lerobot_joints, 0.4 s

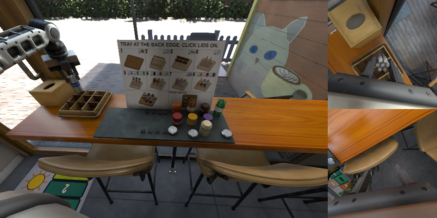R joints 127 71 -118 93 -78 97 20, 422 -416 184, 0 0 -100, 0 -100 0, 70. L joints 91 68 -82 59 74 -88 50, 487 600 129, 13 22 -97, 86 -51 0, 36. Torso joints 484. Base. Head 17 43. Camera 119 25 413, 70 22 -68, 29 -96 0
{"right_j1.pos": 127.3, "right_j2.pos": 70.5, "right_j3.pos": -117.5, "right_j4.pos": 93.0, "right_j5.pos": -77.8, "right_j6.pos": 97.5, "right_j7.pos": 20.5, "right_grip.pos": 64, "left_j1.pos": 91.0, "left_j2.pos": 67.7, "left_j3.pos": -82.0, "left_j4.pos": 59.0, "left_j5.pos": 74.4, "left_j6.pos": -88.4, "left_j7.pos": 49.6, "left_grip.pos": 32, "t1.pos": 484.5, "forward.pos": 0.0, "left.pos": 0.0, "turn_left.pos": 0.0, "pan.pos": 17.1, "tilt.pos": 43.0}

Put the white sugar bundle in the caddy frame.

{"right_j1.pos": 127.3, "right_j2.pos": 70.5, "right_j3.pos": -117.5, "right_j4.pos": 93.0, "right_j5.pos": -77.7, "right_j6.pos": 97.5, "right_j7.pos": 20.5, "right_grip.pos": 64, "left_j1.pos": 90.9, "left_j2.pos": 66.3, "left_j3.pos": -81.9, "left_j4.pos": 55.7, "left_j5.pos": 73.8, "left_j6.pos": -87.5, "left_j7.pos": 48.5, "left_grip.pos": 23, "t1.pos": 484.5, "forward.pos": 0.0, "left.pos": 0.0, "turn_left.pos": 0.0, "pan.pos": 17.0, "tilt.pos": 43.0}
